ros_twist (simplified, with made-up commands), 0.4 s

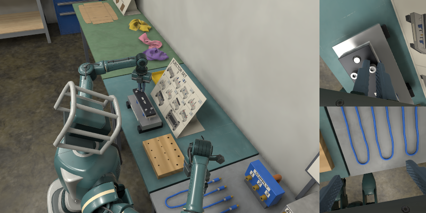R 384 -251 246, 0 0 -100, 0 -100 0, 110. L 436 468 147, 1 1 -100, 77 -64 0, 12. Base. Camera 15 -673 1140, 32 66 -68, 92 -39 5

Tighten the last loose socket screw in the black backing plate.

right_twist: {linear: {x: 0.000, y: 0.000, z: 0.000}, angular: {x: 0.00, y: 0.00, z: 0.00}}
right_gripper: {position: 0.110}
left_twist: {linear: {x: 0.001, y: 0.000, z: 0.002}, angular: {x: 0.00, y: 0.00, z: -2.05}}
left_gripper: {position: 0.000}
cmd_vel: {linear: {x: 0.000, y: 0.000}, angular: {z: 0.000}}
